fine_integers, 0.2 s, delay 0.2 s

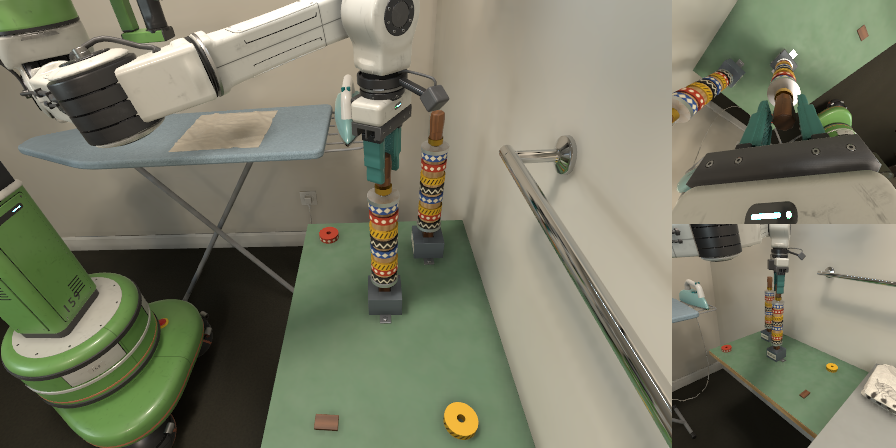R 919 -144 337, 0 0 -100, -52 -85 0, 38. Base. Camera 904 -669 640, -11 78 -62, 99 7 -9
91870,-14374,33672,30233,-8540,-7,3777,0,0,0

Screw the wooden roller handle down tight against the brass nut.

91881,-14398,33770,31015,4997,-1,3777,4,1,3
